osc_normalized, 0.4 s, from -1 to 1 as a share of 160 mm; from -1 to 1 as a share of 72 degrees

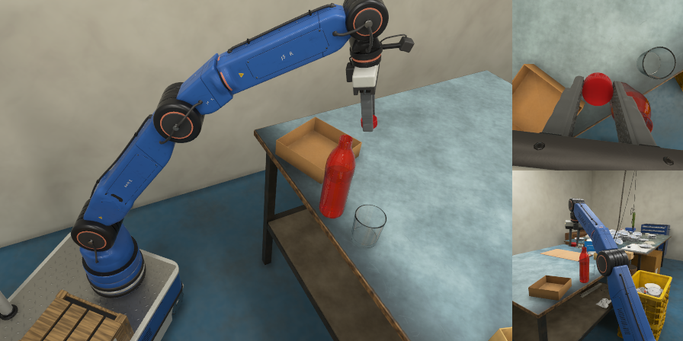R 520 -843 283, 7 -22 -97, -100 -7 -6, 38. Camera -344 -860 856, 69 25 -68, 36 -93 1

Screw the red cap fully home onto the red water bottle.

[-0.269, 0.423, 0.077, 0.119, 0.037, -0.015, 0.98]
